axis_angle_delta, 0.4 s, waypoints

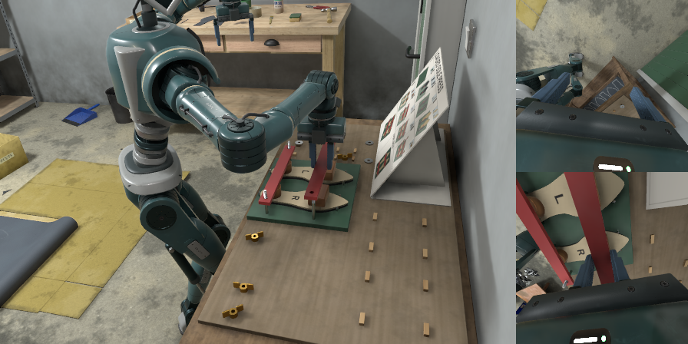R 344 -367 138, -1 -1 -100, 80 -60 0, 29. L 347 322 287, 0 1 -100, 99 -12 -1, 110. Base. Camera -94 -1243 730, 25 81 -53, 94 -34 -8

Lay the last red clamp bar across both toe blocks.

right position: 2.1 3.9 -1.6; rotation: 0.96 -0.27 -0.07 0.6; gripper: 1.8
left position: 0.0 0.0 0.0
base: 0.0 0.0 0.0
